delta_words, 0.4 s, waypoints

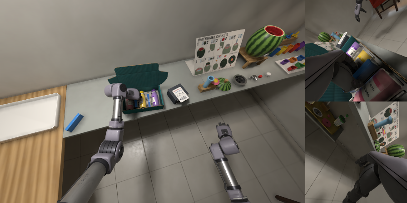R 490 803 133, 49 87 -5, 2 4 100, 96, tips 15 -12 123, 26 105 124, 5 106 125, -16 106 122, -40 102 103. L -127 728 370, -1 97 23, -100 1 -8, 20, tips 15 -29 124, 22 -64 125, 5 -63 125, -12 -62 122, -31 -59 109. Base. Camera 1543, 0 90 44, 100 0 0

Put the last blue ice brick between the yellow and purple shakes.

R right 0t500500500r500500500 L right 0 open 8t500503500i500496500m500496500r500493500l498491500 B500500500
